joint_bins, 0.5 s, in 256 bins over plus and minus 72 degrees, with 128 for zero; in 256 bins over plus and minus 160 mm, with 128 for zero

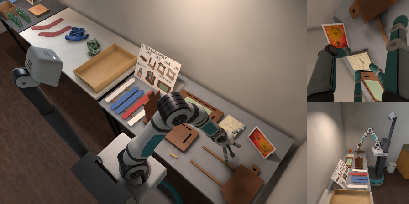R joints 26 29 123 -5 -5 -113, 565 -249 190, 48 -23 -85, 3 97 -25, 65, tips 0 -41 147, 111 -36 131, 24 33 147, -24 32 147, -112 -36 130. Torso joints 746. Base. Camera -87 -373 1365, 40 46 -79, 67 -74 -9

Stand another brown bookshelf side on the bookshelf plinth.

131 133 120 115 137 143 106 128 128 128 128 128 128 128 128 128 128 128 128 128 128 128 128 128 128 128
